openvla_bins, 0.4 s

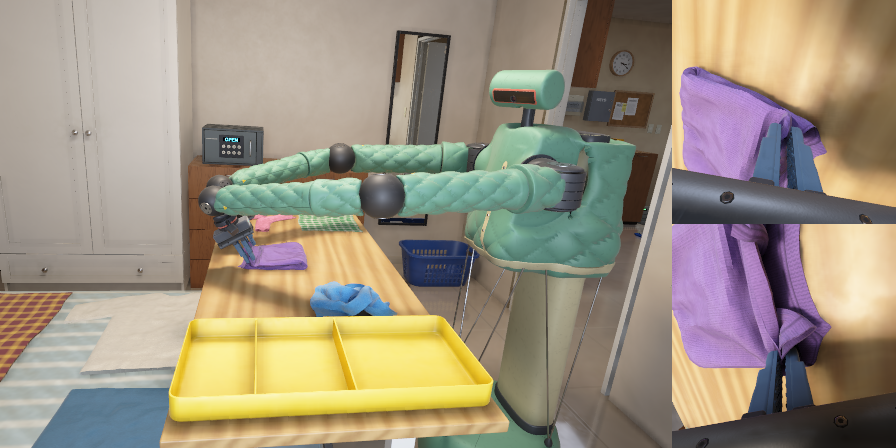R -288 64 1548, 44 87 22, -89 46 -1, 6. L -266 103 1410, 42 81 41, -89 46 0, 8. Base. Camera 546, 7 -96 -28

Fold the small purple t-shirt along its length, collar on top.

127 129 129 128 128 128 48 128 131 128 128 128 128 19 128 128 128
